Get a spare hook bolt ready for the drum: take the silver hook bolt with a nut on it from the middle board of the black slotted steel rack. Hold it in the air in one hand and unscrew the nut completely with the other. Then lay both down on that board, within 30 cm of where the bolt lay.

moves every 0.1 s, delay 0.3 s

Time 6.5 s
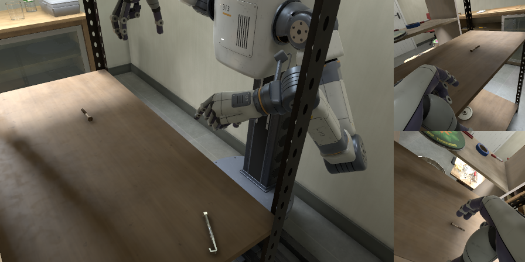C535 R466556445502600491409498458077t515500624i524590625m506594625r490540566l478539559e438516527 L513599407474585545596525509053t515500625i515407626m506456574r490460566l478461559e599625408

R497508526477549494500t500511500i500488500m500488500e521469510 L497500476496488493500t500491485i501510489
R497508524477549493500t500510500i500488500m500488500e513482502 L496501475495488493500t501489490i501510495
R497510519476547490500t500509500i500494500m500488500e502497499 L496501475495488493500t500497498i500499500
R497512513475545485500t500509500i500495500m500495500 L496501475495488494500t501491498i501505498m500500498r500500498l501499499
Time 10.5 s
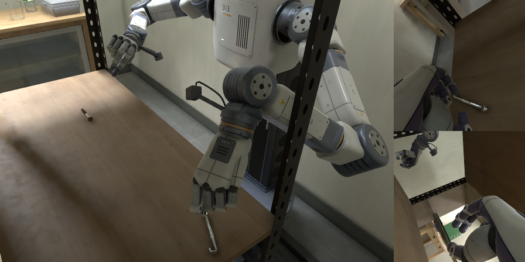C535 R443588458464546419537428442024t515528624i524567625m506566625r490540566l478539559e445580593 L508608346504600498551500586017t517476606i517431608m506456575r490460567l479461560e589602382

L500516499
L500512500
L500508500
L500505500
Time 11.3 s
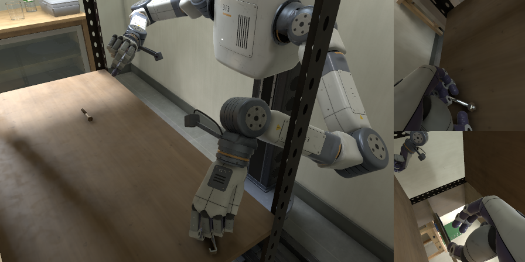C535 R443588458464546419537428442024t515528624i524567625m506566625r490540566l478539559e445580593 L508619345504600498551500586017t517476606i517431608m506456575r490460567l479461560e592606385

hold
L500501500
L500502500
L500502500
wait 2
L500502500
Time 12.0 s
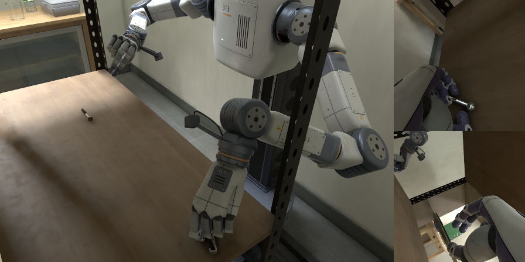C535 R443588458464546419537428442024t515528624i524567625m506566625r490540566l478539559e445580593 L508620345504600498551500586017t517476606i517431607m506456575r490460567l479461560e592606385

L500503500
hold
hold
Lt500495500i500504501
hold
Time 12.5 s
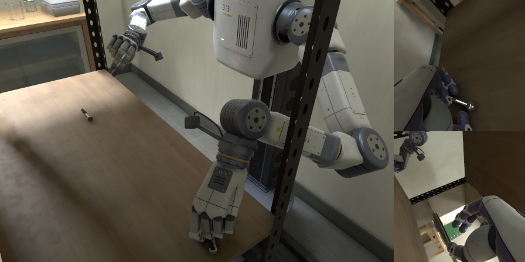C535 R443587458464546419537428442024t515528624i524567625m506566625r490540566l478539559e445580593 L508620345504600498551500586017t517476606i517431607m506456575r490460567l479461560e592606385

Li500504501
Li500504501
Lt500499500i500504501
Lt500498500i500504500
Lt500497500i500504500
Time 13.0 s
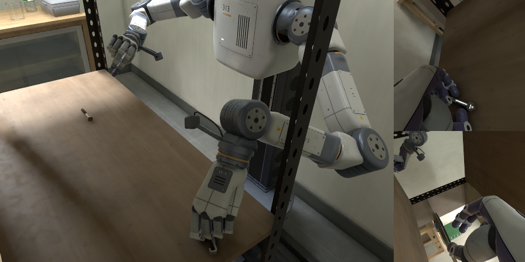C535 R443588458464546419537428442024t515528624i524567625m506566625r490540566l478539559e445580593 L508620344504600498551500586011t517472606i517434607m506456575r490460567l479461560e592606386

Lt500497500i500504500
Lt500497500i500504501
Lt500497500i500504501
Lt500497500i500504501
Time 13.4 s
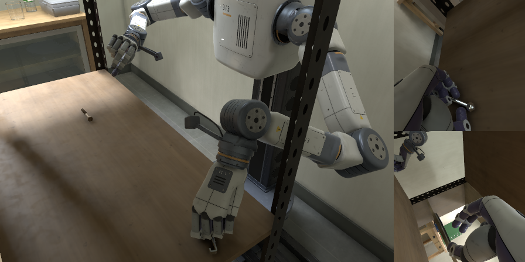C535 R443588458464546419537428442024t515528624i524567625m506566625r490540566l478539559e445580593 L508620344504600498550500586006t517469606i518439607m506456575r490460567l479461560e592607386

Lt501497500i501505500
Lt501502500i501505500
Lt501498498i501502498m500500499r500500499l500500499
Lt501491494i501507495m500500497r500500497l500500497
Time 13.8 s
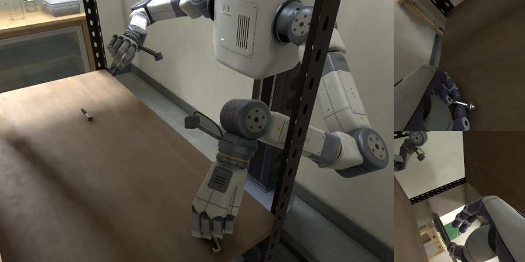C535 R443588458464546419537428442024t515528624i524567625m506566625r490540566l478539559e445580593 L508620344503600498550500586001t517466607i518443608m506456575r490460567l479461560e592606385

Lt502484491i502511492l501500497
L500500500t501486492i502512493m500500497r500500497l501499497
L500497500t501487494i502513493m500500497r500500497l501499497
L500493500t501487494i502513493m500500497r500500497
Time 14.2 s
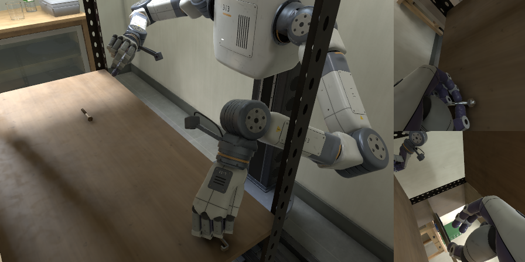C535 R443588458464546419537428442024t515528624i524567625m506566625r490540566l478539559e445580593 L508621345504600498551500586000t518462604i519447605m506456573r490460565l478461558e592607386

L500489500t501486493i502514492m500500497r500500497l500500498
L500487500i502514491m500500497r500500497l500500498
L500485500
L500488500t503485492i503515490m500500497r500499498l500499498
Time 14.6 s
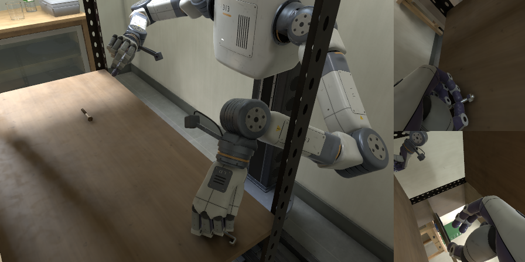C535 R443588458464546419537428442024t515528624i524567625m506566625r490540566l478539559e445580593 L508619345504600498551500586000t517461604i520447607m506456569r490460561l479460555e592606385

L500493500
hold
Lm500499498r499499499l500499499
hold
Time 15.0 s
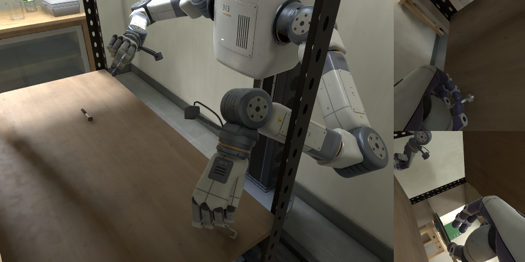C535 R443588458464546419537428442024t515528624i524567625m506566625r490540566l478539559e445580593 L508614345504600498551500586000t517461605i519448607m506456565r490459558l479459552e590604384

L499500501
R500499500499500498500 L496498505r500499499
R501498501497499495500 L492496511
R501496502495499491500 L486493520
R501495503493499488500 L480490529
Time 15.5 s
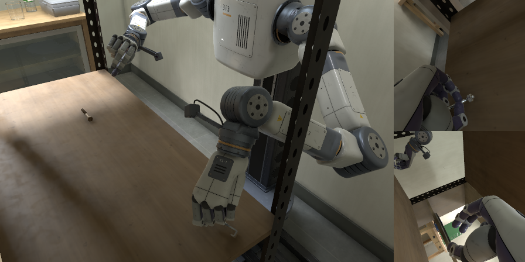C535 R443588458464546419537428442024t515528624i524567625m506566625r490540566l478539559e445580593 L508614345504600498551500586000t517461605i519448608m506455563r490458557l478458551e590605384

R500493503491499486500 L476488535
R500494504490498486500 L474487537500501501500
R499493504490498485500 L473487539499505505500
R500493504490499485500 L473486540498509509500
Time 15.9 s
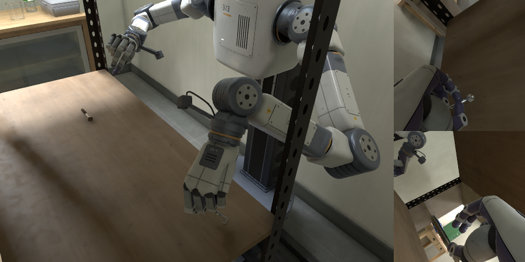C535 R443586459470545416530421447024t515528624i524567625m506566625r490540566l478539559e449586594 L503612352504600498551500586000t517461605i519448608m506455563r490458556l478458551e585605383

R501493504490499485500 L474485542497512513500
R501494504490499485500 L473485543497514516500i503516488
R500494504490498485500 L473485543497516517500
R500493504490498485500 L473485543496516518500
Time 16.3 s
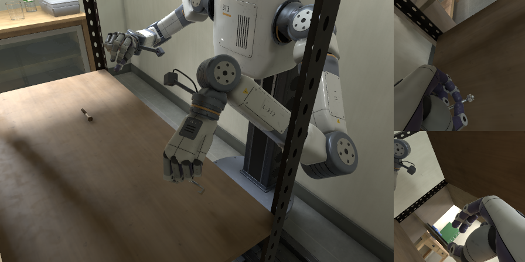C535 R444583460481538409512409460024t515528624i524567625m506566625r490540566l478539559e462607592 L491606368495600496557506582000t517461605i519448608m506455563r490458556l478458551e573609386

R501493504490499485500 L473485542496516518500
R501494503490499485500 L473485542496516518500
R501494503490499485500 L473485542496517518500
R501494502490498485500 L473486542496517518500
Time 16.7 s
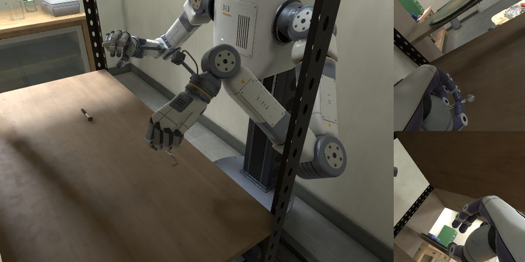C535 R444580462490528405494404472024t515528624i524567625m506566625r490540566l478539559e472618587 L480600385472596494569524568000t517461605i520448608m506455563r490458556l478458551e571614390

R501495499492498488500 L473486542497516519500
R501497495494499491500 L472486542497516519500e495512515
R500500491497500495500 L472486542496516518500
R500501488 L472487541496516518500
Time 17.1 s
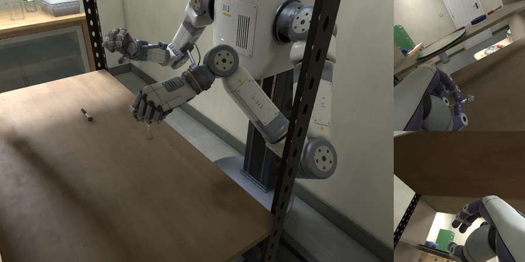C535 R445577463497517401475405485024t515528624i524567625m506566625r490540566l478539559e480626582 L468593401449586497574545550000t517461605i520448608m506455563r490458556l478458551e569620396

R500502486 L472487541496516518500
R500501485 L472486541497516518500
R500502485 L473486539497516518500
R499502486 L474488536497515517500
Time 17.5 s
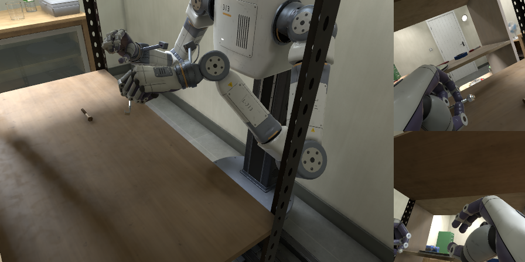C535 R445577459498513401469406488024t515528624i524567625m506566625r490540566l478539559e479628577 L456587418431572506570564532000t517461605i520448608m506455563r490458556l478458551e565624402

R500502486 L480491528497512513500
R500502487 L486494519498508509500
R500501490 L493497510
R500501494
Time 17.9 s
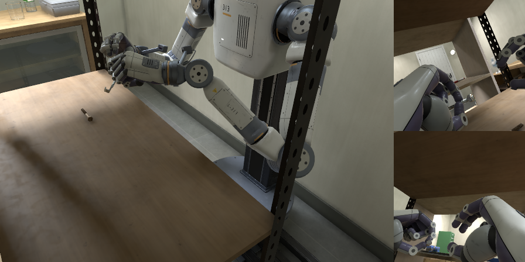C535 R445577453498513401469406488024t515528624i524567625m506566625r490540566l478539559e477629573 L445582433419555519558580515000t517461605i520448608m506455563r490458556l478458551e560625405

R500500497
hold
L500500499
hold
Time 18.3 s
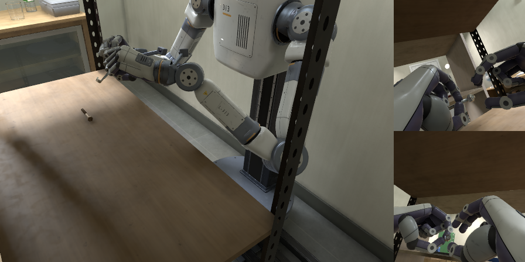C535 R445578450498513401469406488024t515528624i524567625m506566625r490540566l478539559e476630570 L443580437417551522554583511000t517461605i520448608m506455563r490458556l478458551e559625406

hold
R503502497498506501500
R507503494496512503500
R507503491496513503500
R504502490498509502500
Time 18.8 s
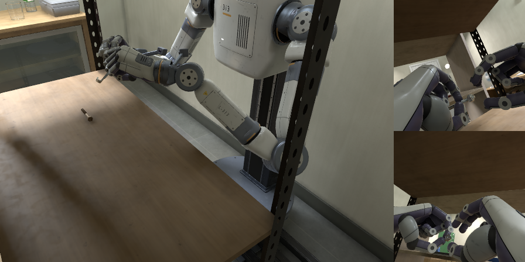C535 R445578449498513401469406488024t515528624i524567625m506566625r490540566l478539559e476630570 L443580437417551522554583511000t517461605i520448608m506455563r490458556l478458551e559625406

R500502490499504501500 Lt503485492i503516487
R499502492
R499500495
R500500498
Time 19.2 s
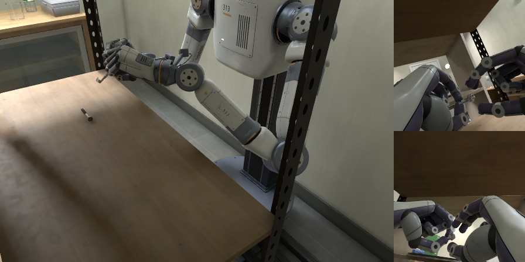C535 R447579446484509402471404496024t515528624i524567625m506566625r490540566l478539559e488637561 L443580437417551522554583511000t517461605i520448608m506455563r490458556l478458551e559625406

hold
hold
Rt500505500i500495500m500495500
R500500500500500501500
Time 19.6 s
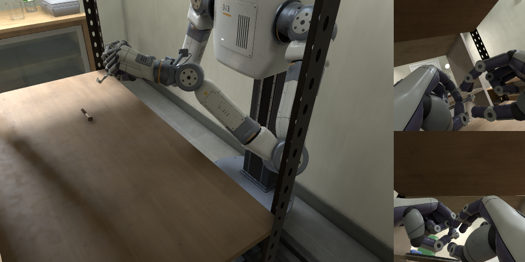C535 R446579444483508402471404497024t515528624i524567625m506566625r490540566l478539559e488637558 L443580437417551522554583511000t517461605i519448608m506455563r490458556l478458551e559625406

Rt500505500i500495500m500494500
R500500500t500504500i500495500m500494500
R500500500500500501500t500504500i500495500m500494500
R500500500501500505500t500504500i500494500m500494500 L500500500499500498500t504486493
R500500500504499521500t500505500i500494500m500494500e498500495 L500499500498501491500
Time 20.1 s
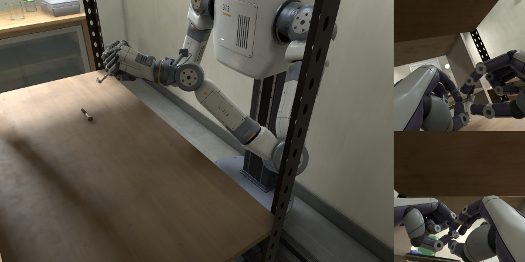C535 R446579444482508402472404497013t515533624i524561625m506560626r490540566l478539559e489637558 L443580437417551522554583511000t517461605i519448608m506455563r490458556l478458551e559625406

R500499500508497539500t499500500m500495499 L499498500497502484500
R500500500510495551500t500505498i499498499m500498498e478495491 L499499500497502480500
R500501500510495554500t501510496i499497498m500497497r500500498l501501498 L499499501496502479500
R500501500510495554500t502513496i499497498m500495497r500500497 L499499501496502479500
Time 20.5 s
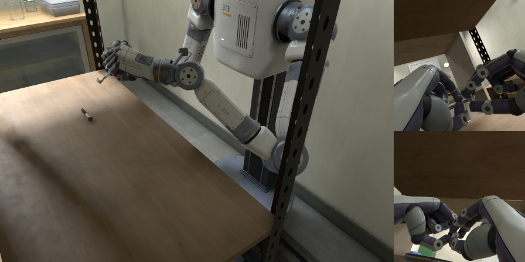C535 R446579444482508402489401494004t515536625i524555626m506554627r490540566l478539559e487637557 L443580437421557522560580510000t518461605i519448608m506455563r490458556l478458551e555621401

R500500500510495554500i499496498r500500497l501501497 L499498500496502478500
R500500500511495554500i499495498r500500497 L498499500496501478500
R500500500511495553500m499494497r500500497l500500498 L498499500496501479500
R501500500511495554500t501511496r500500497l500500498 L499499500496502479500
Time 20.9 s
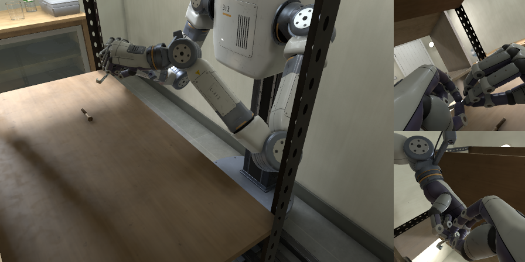C535 R446579444482508402550415484002t515538624i524555625m506554625r490540564l479539558e477634555 L443581437437575521577563505000t518461605i519448608m506455563r490458556l478458551e548612395

R501500501510495553500e459465502 L499499501496502479500
R501500501510495553500m500495498r500500497l500501498 L498499501496502478500
R500500500510495553500 L498499500496502478500
R500500500511495554500m500496498r500501498l500501498 L498499500496502479500
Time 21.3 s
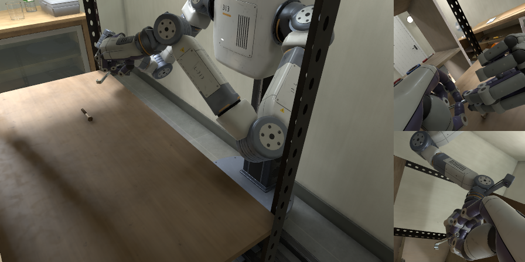C535 R446579444482508402596481480001t516538624i524554625m506553625r490540560l479540555e455619558 L444582437465592517593536500000t518461606i519448608m506455563r490458556l478458551e535597391

R500500500511495554500 L498499500496501479500
R501499501511496554500 L498499500496501479500
R500499501510496549500r499501499l500501499 L499499501496502480500e479469506
R500499500506497532500 L499499501497501487500
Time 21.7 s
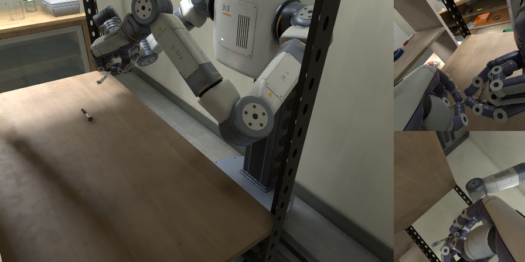C535 R446579444482507402589544487001t516538624i524554625m506553625r490540558l478541553e445608558 L444582437489599513599511497000t518461606i519448608m506455563r490458556l478458551e527588391

R500500500503499514500 L500499500
Rr500501499
Rt500507498i499497499m500498499
Rr500501499
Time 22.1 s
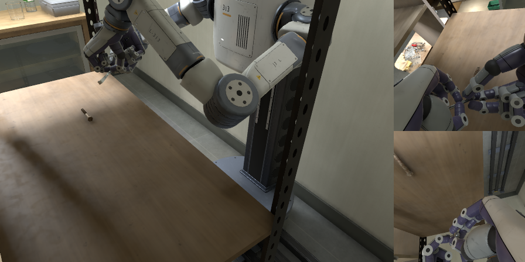C535 R446579444482508402544590499001t516538624i524555625m506553625r490541557l478542551e437597556 L445582437515598508599485495000t518461606i519448608m506455563r490458556l478458551e518577394

Rt500504499i499498500m500499500
R500500500500500498500t500501500i500499500r500499500 Le503495496
Rt500498500i500502500m500502500 L500500500e504492494
R500500500499500498500t500496500i500505500m500504500 Le504490493
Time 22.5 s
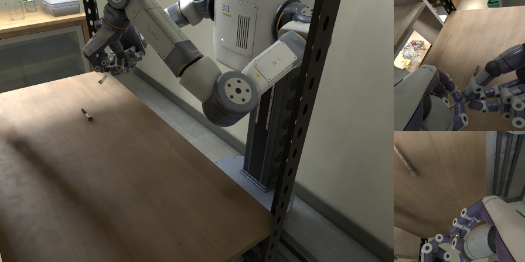C535 R446579444482508402543590500002t516537624i524555625m506553625r490542556l478542551e436596556 L445582437515599508599485495000t518461606i519448608m506455563r490458556l478458551e518577394

Rt500491499i500511500m500513500r500499502l500499501
R500500500t500491500i500510500m500513500r500499504l501498505 L500500499500500501500
R500500500498501488500t500495500i500506500m500508500r500499507l500499503 L500500499501500505500
R501500499494502469500m500502500l501498503 L501500500503499512500
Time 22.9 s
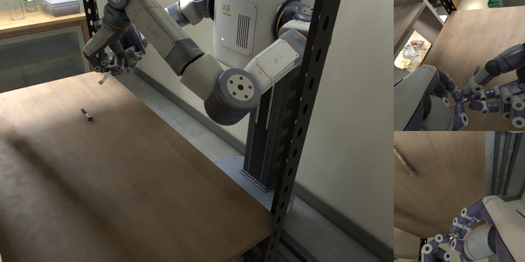C535 R446579444482508402545589499009t515534624i524559626m506557625r490541556l478542551e437597556 L445582437515599508599485495000t518461606i519448608m506455563r490458556l478458551e520574392

R501500499491504453500r500500504l501498503e520530505 L501500500504499518500
R500500500490504447500r500500502 L501500500504498521500e524530492
R500500500490504446500i499500500r500500502 L501500500504498521500
R499500500490505445500l500500502 L502500500504498521500
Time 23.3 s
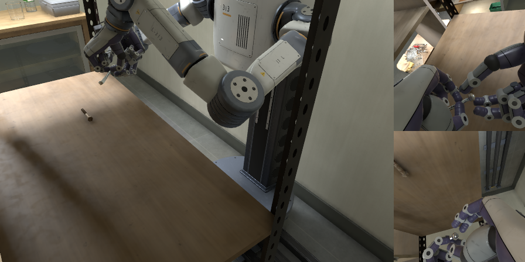C535 R446579444482508402566575494025t515527624i524567626m506567625r490540563l479539556e440603557 L445582437505599510600495496000t518461606i519448608m506455563r490458556l478458551e524579389

R500500500490505445500 L502500500504498521500
R500501500489505445500 L502500499504498522500
R500501500489505445500e545540495 L502501500504499522500
R500501500489505445500 L501501500504499521500
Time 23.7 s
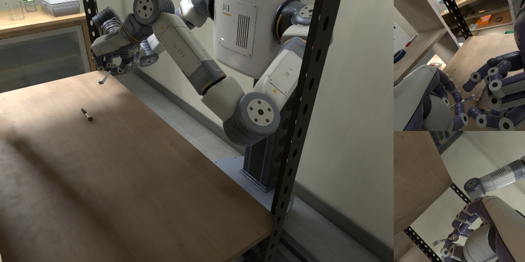C535 R446579444482509402598511483025t515527624i523567626m506567625r490540565l479538558e452616558 L444581437477596515597524498000t518461606i519448608m506455563r490458556l478458551e534590387

R501500499489505445500 L501501500504498521500
R501500500489505446500 L501500500504498521500
R501500500490505446500 L502501500504498521500
R500500500490505447500 L501501499504498521500
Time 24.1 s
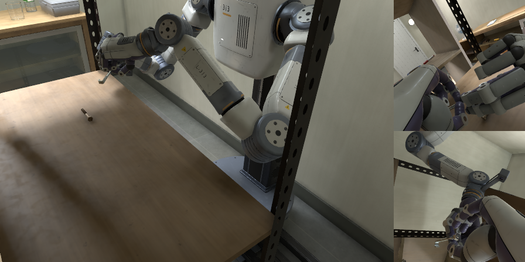C535 R446579444482509402583448480025t515527624i523567626m506567625r490540566l479538559e464627557 L444581437453586518588547502000t518461606i519448608m506455563r490458556l478458551e542599388

R500500499489505446500 L501502500504498521500
R501500500489505447500 L501501500504498521500
R501500500492504457500 L501501500503499517500t503486494i504516486
R501500500496502476500 L500501500502499510500
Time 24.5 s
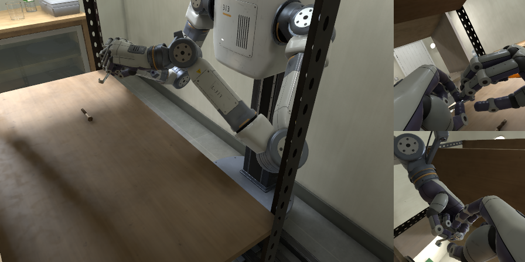C535 R446579444482509402525404487025t515527624i523567626m506567625r490540566l479538559e482636557 L443581437431569521571570507000t518461606i519448608m506455563r490458556l478458551e552612393

R500500500
hold
hold
R499497500502496497500
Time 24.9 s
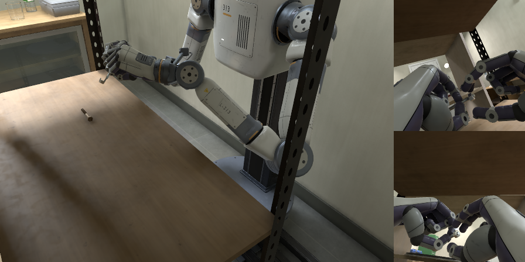C535 R446579444483508402468405498025t515527624i523567626m506567625r490540566l479538559e488637559 L443580437417551522554584511000t518461606i519448608m506455563r490458556l478458551e559622401

R497496500505493493500
R496497500505494494500
hold
hold
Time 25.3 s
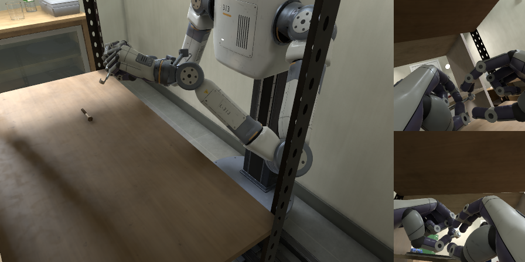C535 R446579444484509402467406496025t515527624i523567626m506567625r490540566l479538559e486636560 L443580437417551522554584511000t518461606i519448608m506455563r490458556l478458551e559623401

hold
hold
Rt500505500i500495500m500495500
R500500500500500501500
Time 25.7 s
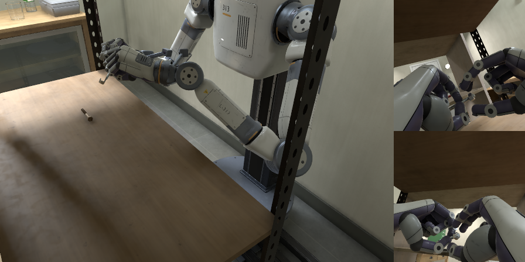C535 R446578444490514402462408490025t515527624i523567626m506567625r490540566l479538559e474630566 L443580437417551522554584511000t518461606i519448608m506455563r490458556l478458551e559622401

R500500500i500494500m500495500
R500500500500500501500t499504500i500494500m500495500
R500500500500500501500i500494500m500495500
R500500500500499505500t500504500i500494500m500495500 L500500500500501498500
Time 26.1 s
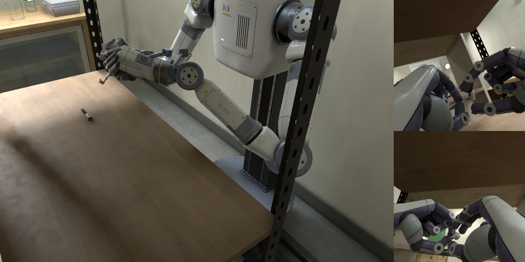C535 R446578444490514402462408491018t516531624i523563626m506563625r490540566l479538559e474630566 L443580437417551522554584511000t518461606i519448608m506455563r490458556l478458551e559622401

R500500500502497522500t500504500i500494500m500495500 L499499500499502491500
R500500500505494541500t500504500i500494500m500495500e506506486 L499499500498502484500
R499501500506493552500t500503499i500498499m500499499 L499499500497503480500
R499501500506492555500t501507498i499497498m500497498r500501499l500501499 L499499500498503479500
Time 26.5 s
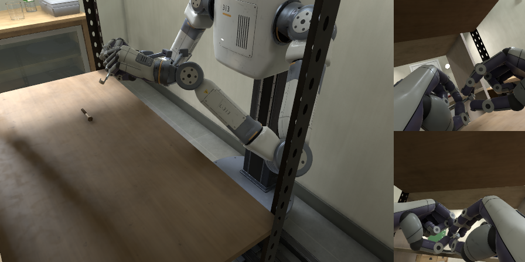C535 R446578444490514401467406490006t515535624i524555626m506557626r490540566l479538559e476631565 L443580437418552522555583511000t518461606i519448608m506455563r490458556l478458551e558620399

R500501500506491555500t502511496i499496498m500496497r500500497l501500497 L499499500498503478500
R500500500506491556500t502511496i499496498m500495497l501500497 L499499500498503478500
R500500501506492556500t501512496i499494498m500494497r500500497l501501497 L498499501497503478500
R500499501506492556500t501507498i499496499m500496499r500500497l501500498 L498499500497503479500
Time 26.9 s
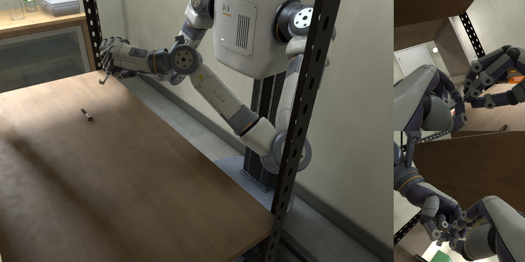C535 R446579444489514402526405484004t515536624i524553626m506556625r490540565l479539559e475632559 L443581437432570523572569507000t518461606i519448608m506455563r490458556l478458551e552611391

R501499501507492555500r500500497l500500498 L499499500497503479500
R501499500507492555500t501508498r500500497l500500498 L499499500498503478500
R500499500507492555500t501510497i498496498m500496498l500501498 L498499500498503478500
R500500500507491555500t501511497i498495498r500501498l500501498 L498500500498503478500
